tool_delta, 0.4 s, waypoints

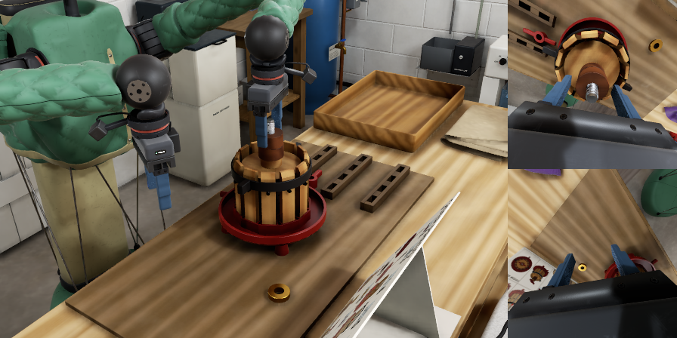R -188 515 844, 0 100 0, -41 0 91, 68. L 16 518 1077, 1 100 0, -39 0 -92, 74. Camera 1629, -2 49 87, 100 3 0

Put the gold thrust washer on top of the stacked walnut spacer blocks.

R467483526500500500499 L503480430500500501500
